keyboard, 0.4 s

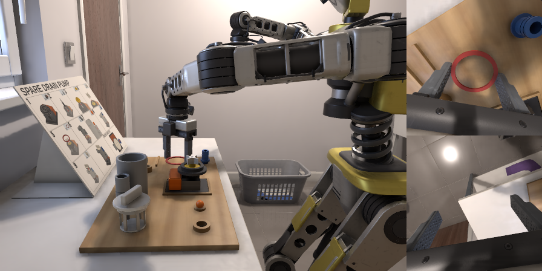R 131 71 1111, 0 100 0, -9 0 -100, 110. L -73 288 825, 0 100 0, 80 0 -60, 71. Base. Camera 1130, 1 26 97, 100 -2 0

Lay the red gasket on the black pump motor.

L> d21 r64 s61 x14
